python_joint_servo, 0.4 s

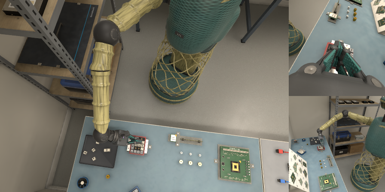R joints 106 -2 31 60 20 -65 63, 831 183 67, -40 65 -65, 85 52 0, 0. Torso joints 636. Base. Camera 874 268 1109, -26 -21 -94, -62 78 0
arm.servo_j([1.849, -0.042, 0.535, 1.050, 0.357, -1.140, 1.097])
arm.gripper.move(0.000)
torso.move(0.636)
base.move(0.000, 0.000, 0.000)

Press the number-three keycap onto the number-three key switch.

arm.servo_j([1.831, -0.048, 0.531, 1.037, 0.355, -1.139, 1.095])
torso.move(0.635)
